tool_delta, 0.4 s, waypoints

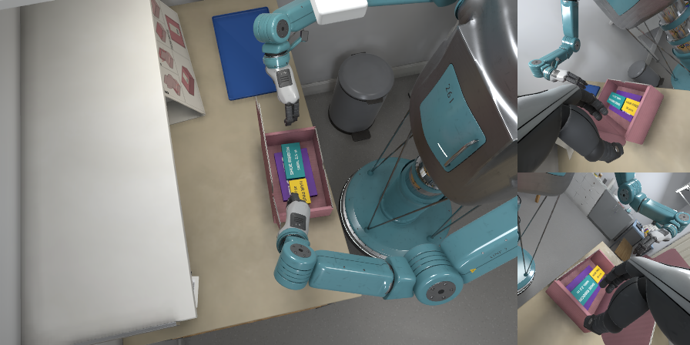R 54 964 548, -1 100 -4, 26 -4 -97, 54, tips 15 12 124, 21 81 126, 4 82 125. L 54 951 232, -17 97 15, -22 11 -97, 55, tips 15 -12 124, 21 -82 125, 5 -82 125. Base. Camera 1135, -2 94 35, 100 2 0

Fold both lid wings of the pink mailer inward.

R471470489498488453501t500500500i500500500m500500500 L478506500493501527501t500500500i500499500m500500500 B500500500
